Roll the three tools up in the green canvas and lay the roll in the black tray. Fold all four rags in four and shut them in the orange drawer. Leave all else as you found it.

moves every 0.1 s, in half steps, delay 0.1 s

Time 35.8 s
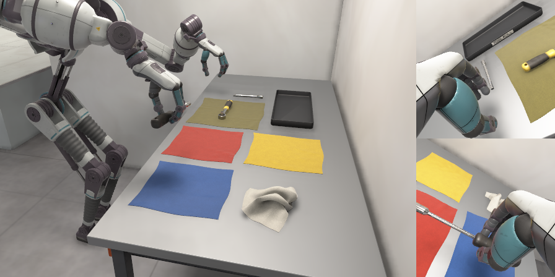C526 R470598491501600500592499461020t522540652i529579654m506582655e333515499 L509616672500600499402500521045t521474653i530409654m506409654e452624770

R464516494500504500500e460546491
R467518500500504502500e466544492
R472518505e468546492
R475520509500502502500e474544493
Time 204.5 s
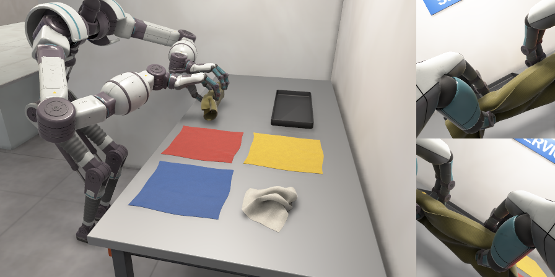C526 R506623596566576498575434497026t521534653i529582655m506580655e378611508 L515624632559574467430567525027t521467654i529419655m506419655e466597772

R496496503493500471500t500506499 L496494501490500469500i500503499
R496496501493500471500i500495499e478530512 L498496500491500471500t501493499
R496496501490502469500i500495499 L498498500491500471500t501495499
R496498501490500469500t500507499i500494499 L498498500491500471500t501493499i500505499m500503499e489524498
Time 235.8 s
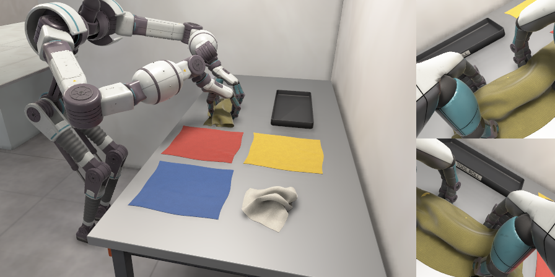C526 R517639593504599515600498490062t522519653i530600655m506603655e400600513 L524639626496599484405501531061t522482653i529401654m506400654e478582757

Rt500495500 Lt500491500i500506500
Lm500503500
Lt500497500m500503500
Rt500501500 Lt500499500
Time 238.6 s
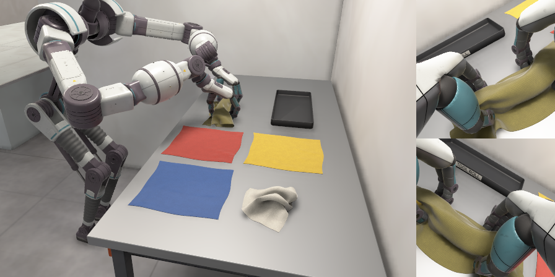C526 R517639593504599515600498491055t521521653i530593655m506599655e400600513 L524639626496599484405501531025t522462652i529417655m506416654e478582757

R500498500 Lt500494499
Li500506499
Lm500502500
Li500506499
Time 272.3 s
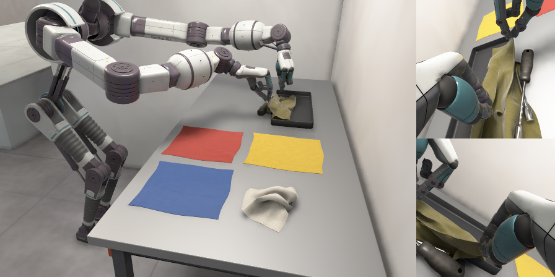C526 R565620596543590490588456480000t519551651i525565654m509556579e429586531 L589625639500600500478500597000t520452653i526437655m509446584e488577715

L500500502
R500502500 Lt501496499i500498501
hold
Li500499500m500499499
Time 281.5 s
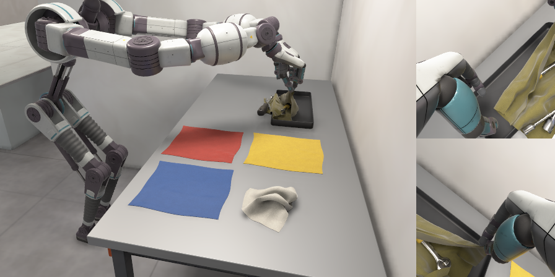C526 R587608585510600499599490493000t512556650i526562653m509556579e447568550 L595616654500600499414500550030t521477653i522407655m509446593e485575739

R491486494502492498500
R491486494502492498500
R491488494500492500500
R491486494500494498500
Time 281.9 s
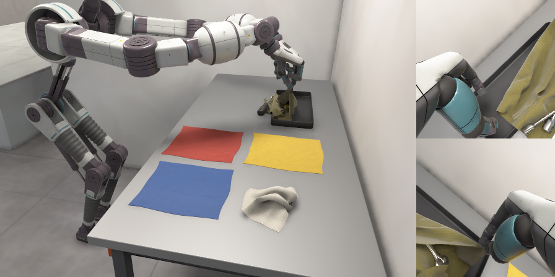C526 R585605584511599500599489498000t512556650i526562653m509556579e445568546 L595616654500600499414500550030t521477653i522407655m509446593e485575739

R490486492500494498500
R490486492502494498500
R491486494502492498500
R491488494500492498500
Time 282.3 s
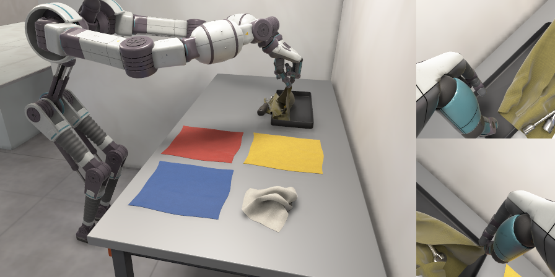C526 R583602582513599500599487503000t512556650i526562653m509556579e443567543 L595616654500600499414500550030t521477653i522407655m509446593e485575739

R491488494500494500500
hold
R498496498
hold
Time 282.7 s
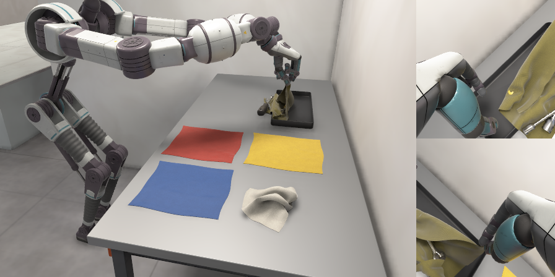C526 R581599581514599501599486507000t512556650i526562653m509556579e441567541 L595616654500600499414500550030t521477653i522407655m509446593e485575739

hold
hold
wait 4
L497506494502510500500t500499500
L494510489502522500500i500501500
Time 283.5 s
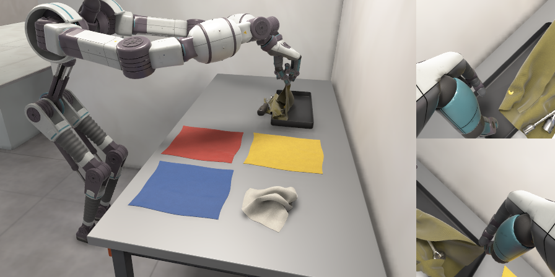C526 R581599581513599501599487507000t512556650i526562653m509556579e441567541 L595616654500600500414500551030t521477653i522407655m509446593e485575739

L493512485500528500500
R500500500 L494510487500528500500t500499500i500502500e501502492
L494510487500528500500t500497500i500504499
L494510487500526500500t501494499i501507499m500500497
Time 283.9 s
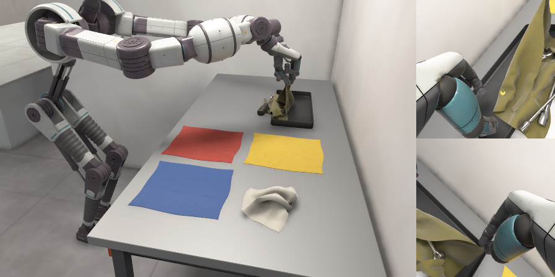C526 R581599581513599501599487507000t512556650i526562653m509556579e441567541 L594618651500600501425500566028t521476653i522409655m509446593e486577737

L493510485498526500500t500498500i500501500m499500500
L493510485498528500500t500497500i500503500
L494512487500528500500t500501501i500498501m500500502
L493512485500526500500t500499500i500502500
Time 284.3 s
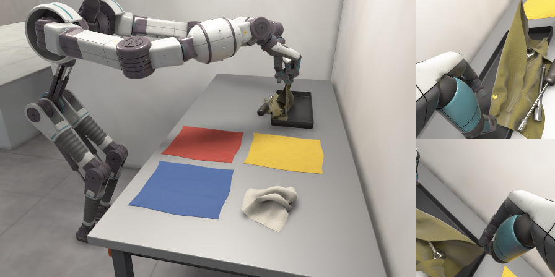C526 R581599581513599501599487507000t512556650i526562653m509556579e441567541 L593620648500600500440500580022t522472653i522413654m508446592e486578733

L493510485500526500500i500499500
L492510487500526500500i500501500
L492510487500528500500
L493510485500528500500i500501500
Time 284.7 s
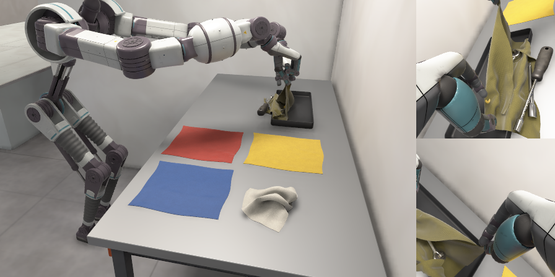C526 R581599581513599501599487507000t512556650i526562653m509556579e441567541 L591623645501600500456501590022t522471653i522412655m509446593e487579728

L493510485502526502500t500498500i500503499
L493510485502526502500t500493499i501507498m500500497
L494510487500528500500t499498500i500501500m500500501
L494510487500526500500t500496500i500504500m500500499
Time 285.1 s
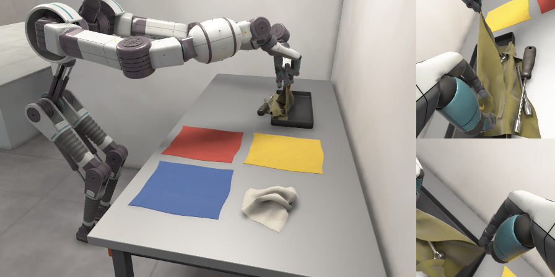C526 R581599581513599501599487507000t512556650i526562653m509556579e441567541 L590625642500600500475500597016t522468652i523417654m509446591e488579719

L496508491500516500500t499502501i499497501m500500502
Lt500498500i500502500m500500501
R500500500500500498500 Lt500502500i500498500
Lt500502500i500499500
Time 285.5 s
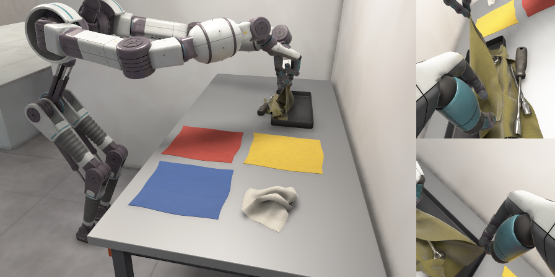C526 R581599581513599501599487507000t512556650i526562653m509556579e441567541 L589626641500600499485501599016t521467653i523416654m509446593e488578713

hold
hold
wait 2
L497506496501504496500
L495512493502508489500
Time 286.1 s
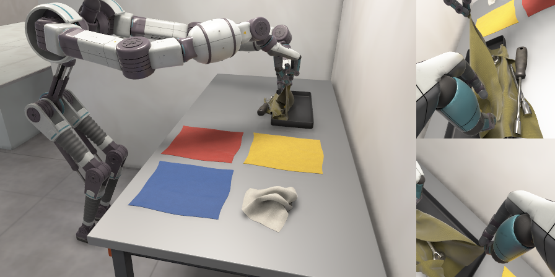C526 R581599581514599501599486507000t512556650i526562653m509556579e441567541 L589626641500600500485500599018t521469653i523415654m509446593e488578713

L492516491502510487500
L493514493500510488500e498514525
L495514493500510488500
L495514495500508490500
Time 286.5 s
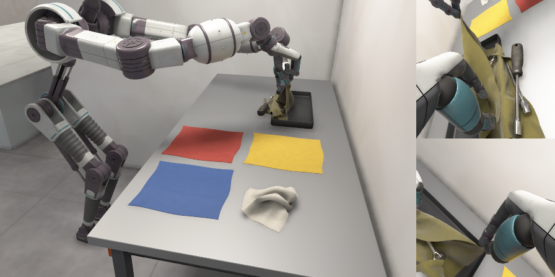C526 R581600581514599501599486507000t512556650i526562653m509556579e441567541 L588629639508600501491500600018t521469653i523415654m509446593e487581717

L495514495500508490500
L498514498500510490500
L500512498501506492500
L500510500499502496500
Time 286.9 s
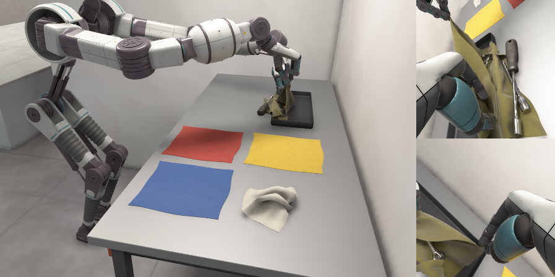C526 R581599581514599501599486507000t512556650i526562653m509556579e441567541 L588632638516599500498500600018t521469653i523415654m509446593e487584720

L500510500
L500512500
L500512500
L500512500
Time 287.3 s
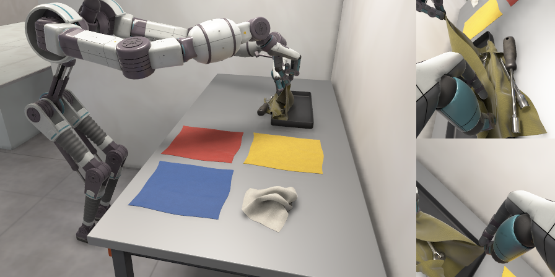C526 R581599581514599501599486507000t512556650i526562653m509556579e441567541 L588634638518598500499500600018t521469653i523415654m509446593e486585720

L500510500
L500508500
L500508500
L500506500
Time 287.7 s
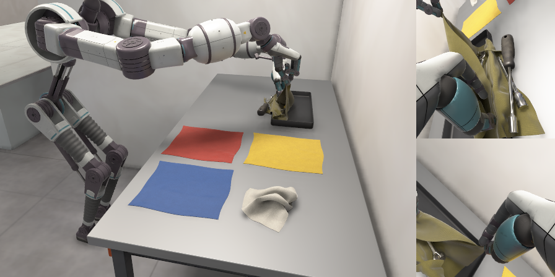C526 R581599581514599501599486507000t512556650i526562653m509556579e441567541 L588636638517598500499500600018t521469653i523415654m509446593e486586720

L500504500
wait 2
Lt500499500
Lt501493499i501505499m500500498
Lt501487498i501511498m500501496
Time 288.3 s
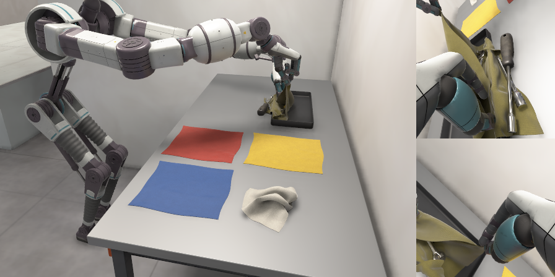C526 R581599581514599501599486507000t512556650i526562653m509556579e441567541 L588637638517598500499500600018t521469653i523415654m509446593e486586720

Lt501484496i502515496
Lt501483496i502516496m500500496
Lt501491498i501508498m500500496
Lm500500496
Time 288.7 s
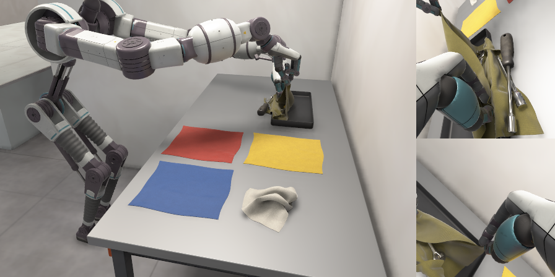C526 R581599581514599501599486507000t512556650i526562653m509556579e441567541 L588637638517598500499500600000t522452650i525431651m509447589e486586720

Lt500500501i500500501m500500496
Lt500501501i500499501m500500498
Lt499505502i499496502m500500503
Lt499508502i499493502m500502505
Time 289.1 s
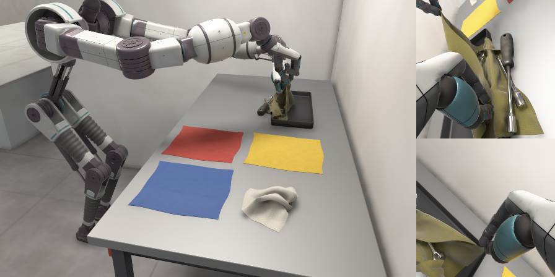C526 R581599581514599501599486507000t512556650i526562653m509556579e441567541 L588637638518598500499500600000t522452651i525431652m509446584e486586720

Lt499509502i499493502m500499508
Lt500503501
Li499497501
Lt500494499i500503499m499500500
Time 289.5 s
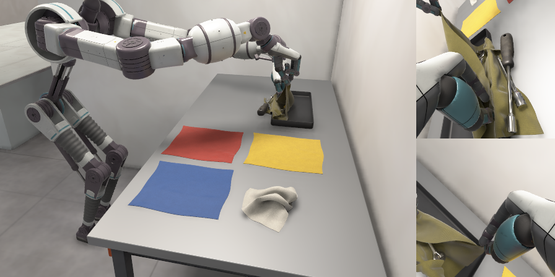C526 R581599581514599501599486507000t512556650i526562653m509556579e441567541 L588637638517598500499500600005t521460653i524423654m509446592e486586720

Lt501491498i501508498m500501496
Lt501486496i502513496
Lt502484495i503515495m500500496
Lt502479491i503520492m500500496
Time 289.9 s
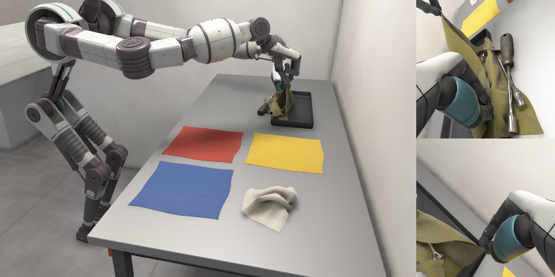C526 R581599581514599501599486507000t512556650i526562653m509556579e441567541 L588637638517598500499500600000t522451651i525430652m509446589e486586720

Lt503475489i504523489m500500496
Lt503475489i505524489m500500496
Lt503474489i504525489m500500496
Lm500500496
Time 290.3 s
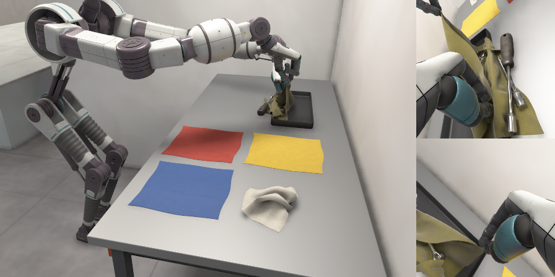C526 R581599581514599501599486507000t512556650i526562653m509556579e441567541 L588637638518598500499500600000t520445649i527435651m509446584e486586720

Li504522490m500500497
Lt507477490i503523489m500499497
Lt503506504i497493503m500499512
Lt503504504i498496503m500500513
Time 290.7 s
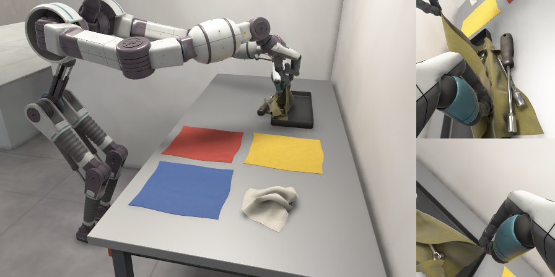C526 R581599581514599501599486507000t512556650i526562653m509556579e441567541 L588637638518598500499500600000t518445650i527434652m509446580e486586720

Lt504502503i499498502
Lt502497501i500503501
Lt501495500i501505500
Li501506499
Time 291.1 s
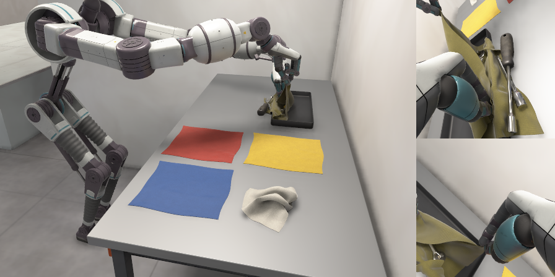C526 R581599581514599501599486507000t512556650i526562653m509556579e441567541 L588637638517598500499500600000t521449654i524430656m509446593e486586720

R500500502 L502494502500496502500i501508498
R502502502 L502488502500494502500t501491497i501510497m500500499
L502490502t503478491i504522491m500500497
L500498502500498500500t504466484i506533484m500501496
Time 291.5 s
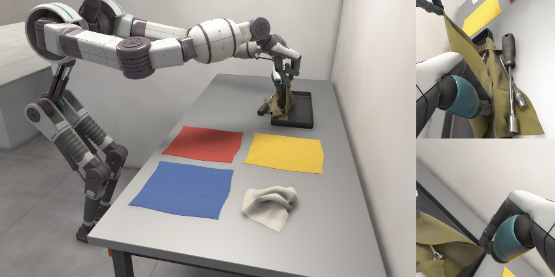C526 R581600581514599501599486507000t512556650i526562653m509556579e441567541 L588636638517599500496500600000t521448654i525433656m509446593e486586720

Lt505463482i506536481m500500496
Lt504465483i503535482m500500496
Lm500500496
Lm500500496
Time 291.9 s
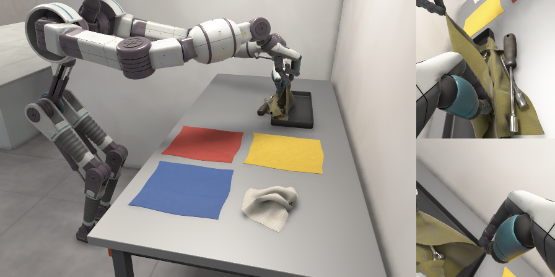C526 R582600581514599501599486507000t512556650i526562653m509556579e441567541 L588635639517599501495500600000t519446653i525434655m509446588e486586720

Lm500500496
Lm500500496
Lm500500496
Lm500499497
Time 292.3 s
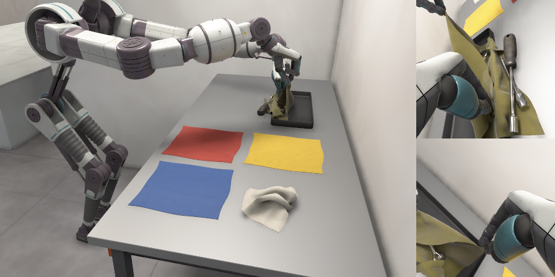C526 R582600581514599501599486507000t512556650i526562653m509556579e441567541 L588635639517599501495500600000t518446653i525434655m509446582e486586720

R500502500 L500492500500496502500m500499498
R502502502 L502484500500490502500m500498498
R504502501 L504478501498486502500m500499499
R504502501 L504480501498486502500
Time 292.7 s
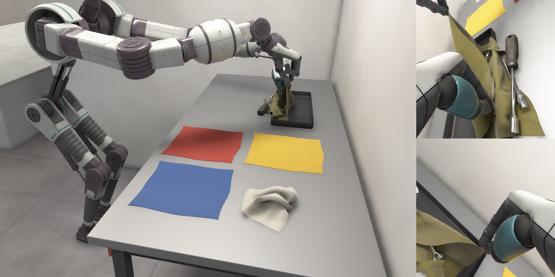C526 R582600581514599501599486507000t512556650i526562653m509556579e441568541 L588634639516599501492500600000t518446653i525434655m509445579e486585721

R502504502 L505482503501486504500
R502504502 L504484501501486504500
R502504502 L505484503498486502500t503497498i501507498m500500501
R504504501 L505484503498486502500t503499498i501505498m500500499
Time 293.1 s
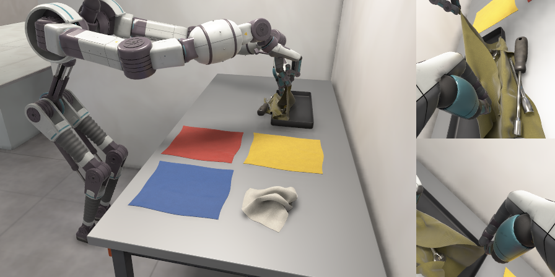C526 R582601582514599501599486507000t512556650i526562653m509556579e442568542 L589630639513599503482500598000t518446653i525434655m509444579e486583722

L505486507498484502500m500500501
R502502502 L507486507499480504500t503491496i502509497m500499497
R502504502 L507488507499476504500t502495498i501504499m500499497
R504504501 L507488505498476502500t501498499i500501500m500501500
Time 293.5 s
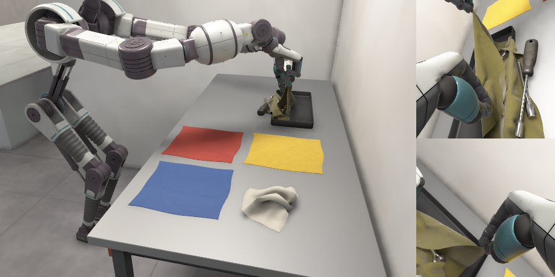C526 R583601582514599501599486507000t512556650i526562653m509556579e442568543 L590627640510599503470500595000t519449652i526435655m509444578e486582724

R504504501 L508490509498476502500i500501500m500502504
R502504502 L510490510498476502500t501498499m500502506
R502504502 L510490510498476502500m500501505
R504504501 L510492512499476504500m500500504e500488512
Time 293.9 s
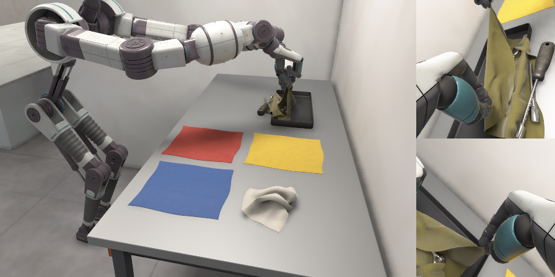C526 R584602582514599501599486507000t512556650i526562653m509556579e443568543 L592625642508600504454500589000t519450652i526434656m509445580e486581727

L510492512499476504500e502486510
R502502502 L512492512498478502500m500500502
R502502502 L508496509498484500500
L505498503i500502499
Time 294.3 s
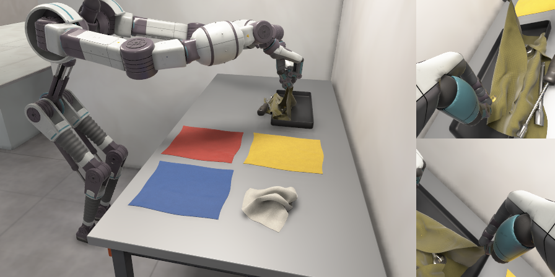C526 R584603583514599501599486507000t512556650i526562653m509556579e443569544 L594623644504600504439500579000t519450652i526434656m509445584e486579729

hold
hold
hold
hold
